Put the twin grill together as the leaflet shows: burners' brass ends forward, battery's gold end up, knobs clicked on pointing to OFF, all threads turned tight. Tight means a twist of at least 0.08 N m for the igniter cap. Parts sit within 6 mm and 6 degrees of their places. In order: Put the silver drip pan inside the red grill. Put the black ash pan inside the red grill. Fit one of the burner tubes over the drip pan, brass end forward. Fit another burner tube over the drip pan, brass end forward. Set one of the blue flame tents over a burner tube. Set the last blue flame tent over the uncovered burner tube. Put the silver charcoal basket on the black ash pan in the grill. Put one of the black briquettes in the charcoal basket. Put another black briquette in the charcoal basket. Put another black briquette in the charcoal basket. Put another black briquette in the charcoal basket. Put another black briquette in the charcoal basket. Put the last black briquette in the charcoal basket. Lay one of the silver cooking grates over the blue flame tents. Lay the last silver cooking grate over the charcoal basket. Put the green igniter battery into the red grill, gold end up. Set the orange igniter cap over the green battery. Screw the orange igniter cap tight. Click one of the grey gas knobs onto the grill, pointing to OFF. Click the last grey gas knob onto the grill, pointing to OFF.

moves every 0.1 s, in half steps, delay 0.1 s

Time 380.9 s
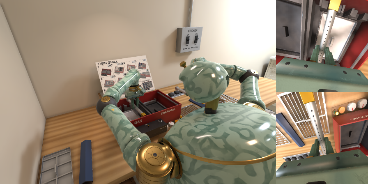C525 R579610460491598519410500456019e653574438 L487627448499600499411499455019e460584383

L502540498
L500532498
L500528498
L500526498
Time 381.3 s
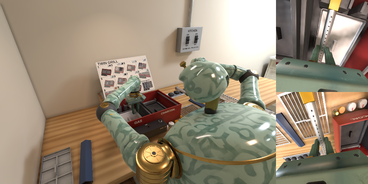C525 R579610460491598519410500456019e653574438 L487635448499600499411499455019e459589383

L500520500
L502510500
L502502498
hold
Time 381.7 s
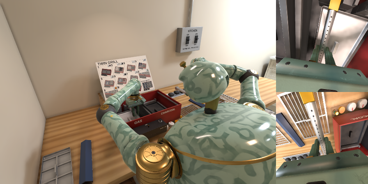C525 R579610460491598519410500456019e653574438 L487639448499600500411499455019e459591383

hold
L500500498500500500515
hold
hold
hold
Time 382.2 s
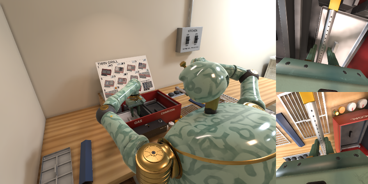C525 R579610460491598519410500456019e653575438 L487639448499600500411499455034e458591383

R498498498 L502494500
R486498493500502500500 L502480500
R473498485500506500500 L500464498
R450498475500510500500 L500440498
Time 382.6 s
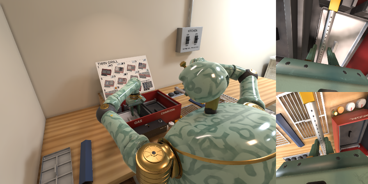C525 R576610459491598519409500458019e651573439 L487635448499600500411499455034e459589383

R430498467500512500500 L500420498
R414500460500514500500 L498408498
R403500454500518502500 L493406495500502500500
R396498452500518502500 L465420477504512501500
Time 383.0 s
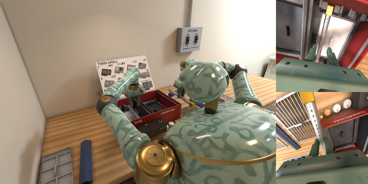C525 R558610451494598520405501469019e633565443 L487615448499600500411499455034e461576383

R398498451500518502500 L430442457509520504500
R396500452502518502500 L407468445513526504500
R401498455502518502500 L400490441515530503500e415532421
R414498460500514502500e405484485 L398500439515530503500e423542420
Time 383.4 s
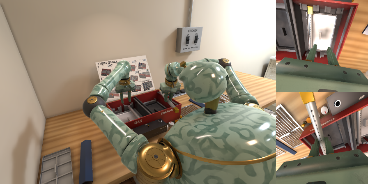C525 R533611439498598521401501484019e609557442 L466608435498599511403501476034e446577368

R430498467500512502500 L397500437513530504500e432542414
R452500477500508502500 L400500439513530504500e441544412
R471498486500504502500 L403502442515528501500
R486498493 L421510451510524500500
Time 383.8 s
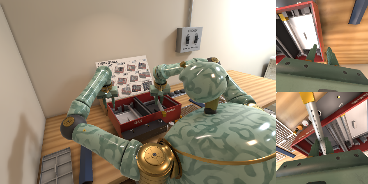C525 R524611435498598521401501489019e596555439 L447608424500598521400501495034e433586349

R498498498500502500500 L441518463508518500500
L469522480504510501500
R502498500 L488520492
L500512498
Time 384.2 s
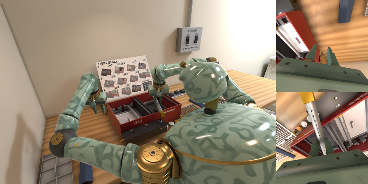C525 R523611435498598521401501490019e596555439 L438612418501597524400500505034e430592341

hold
hold
L500498498
B500500501
B500497510
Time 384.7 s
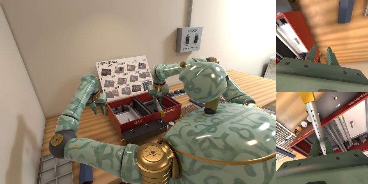C525 R523611435498598521401501489019e595555439 L438613418501597524400500504034e430592341

B500492525
B500488540
B500485552
B501482561
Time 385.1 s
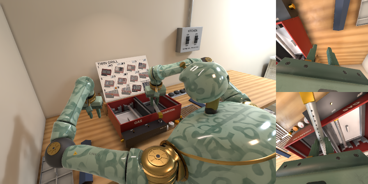C525 R513611430495598521403501476019e586555443 L431613401498597524400500490034e433592327

B501481565
B500481563
B500483556
B500487545
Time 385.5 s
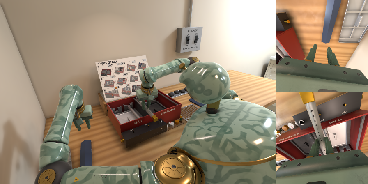C525 R503611422492598520408501460019e570555447 L426613381494597523403500474034e441592305

B500492529
B500496512
hold
hold
